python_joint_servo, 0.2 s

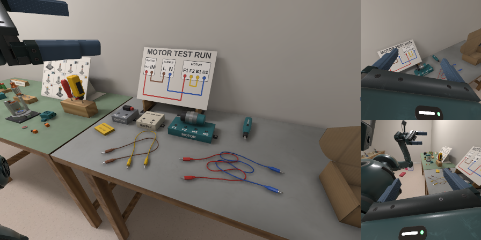R joints 38 32 23 140 -62 83 -7, 267 -150 388, 16 99 -7, 97 -14 17, 110. L joints 53 52 22 139 -97 89 2, 353 255 460, 87 -49 -7, -47 -77 -43, 110. Torso joints 371. Base. Head 14 33. Camera 115 21 469, 81 20 -55, 24 -97 0
right.servo_j([0.669, 0.562, 0.398, 2.440, -1.076, 1.449, -0.124])
right.gripper.move(0.110)
left.servo_j([0.925, 0.913, 0.379, 2.422, -1.690, 1.545, 0.041])
left.gripper.move(0.110)
torso.move(0.371)
base.move(0.000, 0.000, 0.000)
head.move(0.245, 0.580)

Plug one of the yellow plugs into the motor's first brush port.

right.servo_j([0.670, 0.562, 0.397, 2.440, -1.076, 1.448, -0.123])
left.servo_j([0.923, 0.912, 0.381, 2.422, -1.690, 1.545, 0.040])
base.move(0.003, 0.011, -0.009)
